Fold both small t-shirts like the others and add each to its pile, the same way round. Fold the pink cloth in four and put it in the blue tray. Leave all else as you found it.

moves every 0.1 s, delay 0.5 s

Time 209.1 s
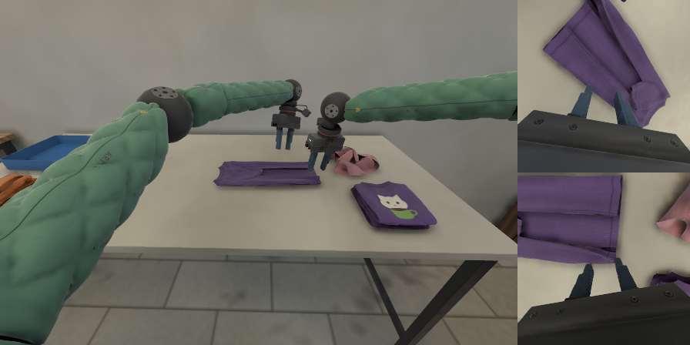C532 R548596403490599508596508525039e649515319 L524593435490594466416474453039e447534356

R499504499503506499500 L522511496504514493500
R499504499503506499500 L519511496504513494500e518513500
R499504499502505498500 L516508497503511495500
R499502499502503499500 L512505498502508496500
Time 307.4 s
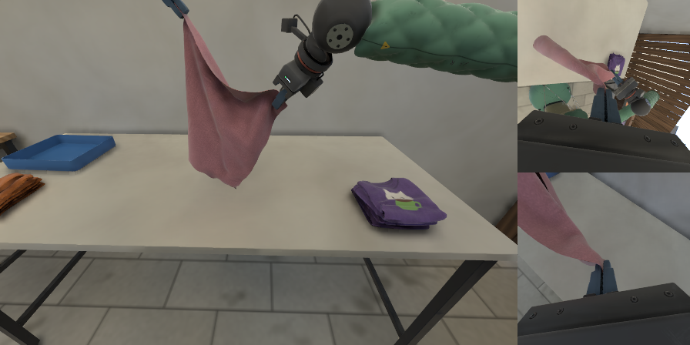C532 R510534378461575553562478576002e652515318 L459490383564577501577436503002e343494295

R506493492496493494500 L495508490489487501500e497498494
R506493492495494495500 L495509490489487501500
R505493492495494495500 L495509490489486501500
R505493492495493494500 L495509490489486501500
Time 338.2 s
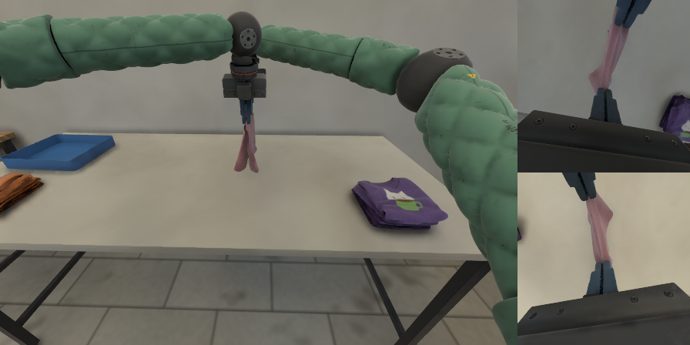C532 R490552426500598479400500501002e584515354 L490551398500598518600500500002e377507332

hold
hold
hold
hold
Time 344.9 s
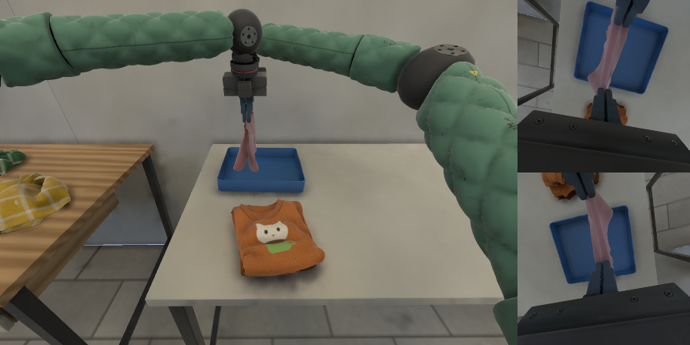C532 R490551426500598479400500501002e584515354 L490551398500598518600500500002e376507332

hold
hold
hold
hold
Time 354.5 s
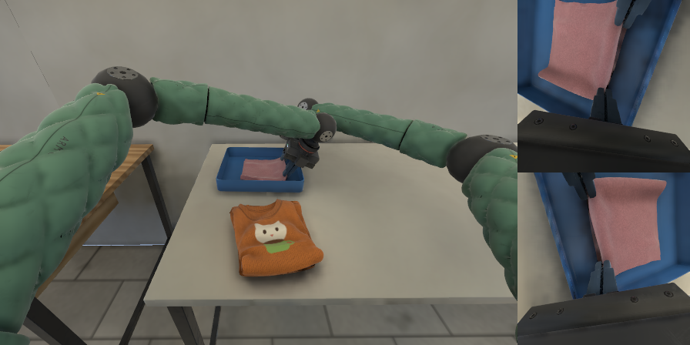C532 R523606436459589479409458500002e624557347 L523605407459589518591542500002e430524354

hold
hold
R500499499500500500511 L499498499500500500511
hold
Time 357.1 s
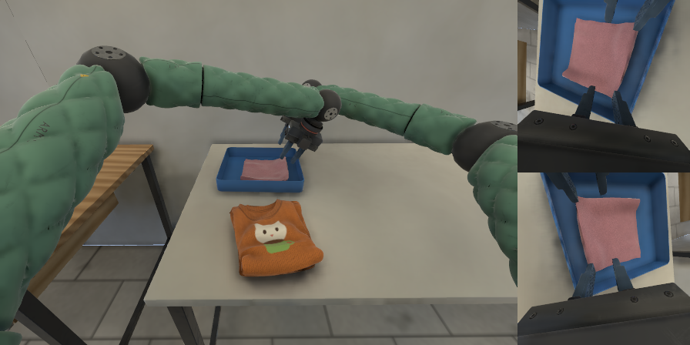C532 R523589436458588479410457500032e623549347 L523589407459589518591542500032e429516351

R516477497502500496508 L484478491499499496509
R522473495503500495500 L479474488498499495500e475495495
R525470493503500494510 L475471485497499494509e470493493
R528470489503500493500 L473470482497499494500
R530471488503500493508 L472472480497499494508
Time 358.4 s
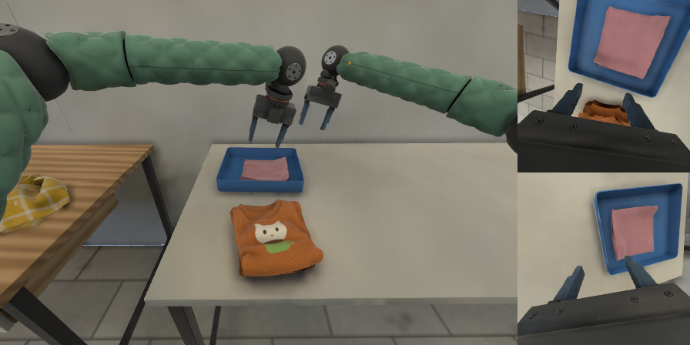C532 R548566428476596488403475498074e638534335 L501566393476596511597524501074e395508342

R524489466502500495500 L478489475498499495500e473504485
R524489464502500495504 L478489474497499495505e474506486
R524490464502500495500 L478491474497499495500
R523491465502499495503 L480492475498499496503
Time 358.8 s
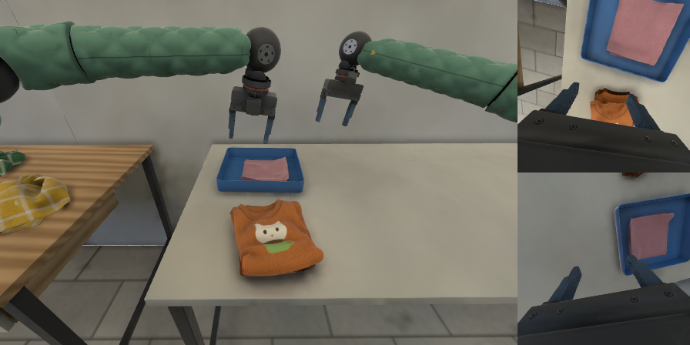C532 R563558415486599494401486497085e652529322 L488558381486599506599514502086e376509333

R520493469501499496500 L482494478498499497500
R516495474501500497500 L485495481499500497500
R512496481e508500488 L489496486499500497500
R508497487500500498500 L492497490
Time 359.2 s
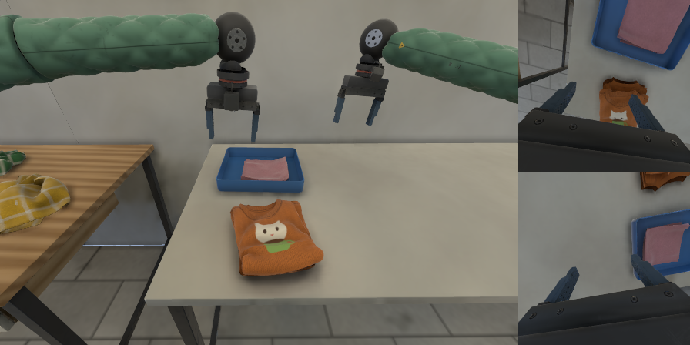C532 R572554402493600497400493497095e660528313 L480554372493600503600507503096e366509327

R503497492
R500498497500500500503 L498499498
hold
hold
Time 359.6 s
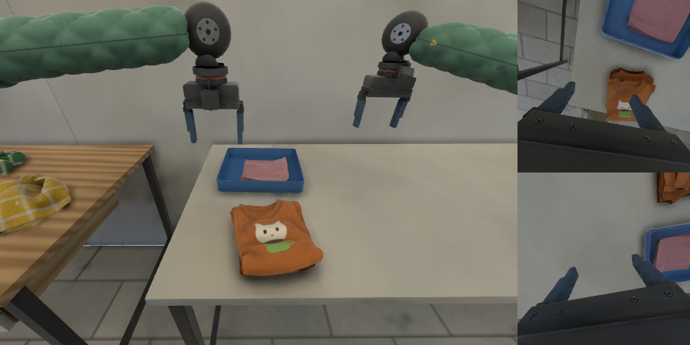C532 R582552388499600500400499496098e670530301 L472552362499600501600501503099e354512320

hold
hold
hold
hold
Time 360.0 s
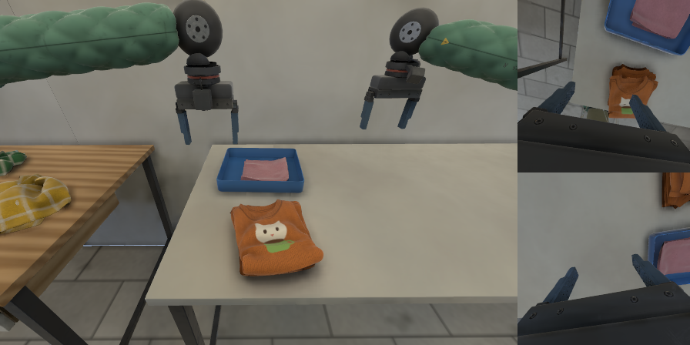C532 R584552386500600500400500496101e671530299 L471551360500600500600500504099e353512319

hold
hold
hold
hold
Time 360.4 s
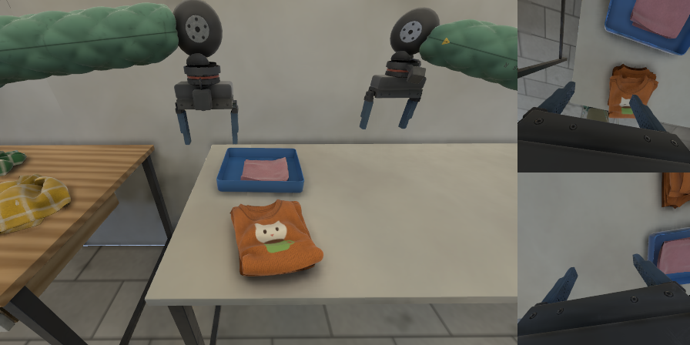C532 R584551386500600500400500496101e671530299 L471551360500600500600500504099e353512319

hold
hold
hold
hold
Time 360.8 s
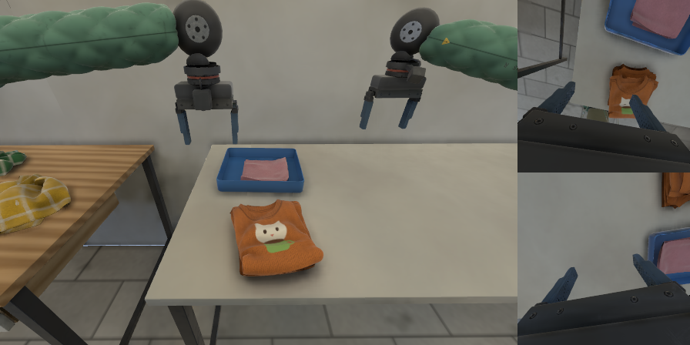C532 R584552386500600500400500496101e671529299 L471551360500600500600500504099e353512319

done
